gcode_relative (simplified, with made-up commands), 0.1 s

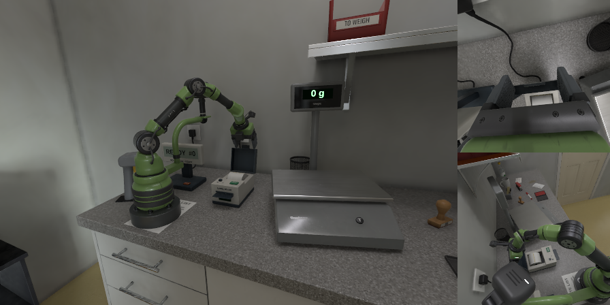R 212 388 196, 0 47 -88, 100 -1 0, 77. Camera 572 -556 419, -42 87 -25, 91 42 -5

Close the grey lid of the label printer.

G91 G1 X0.0 Y0.0 Z0.0 A0.0 B0.0 C0.0 S44.8
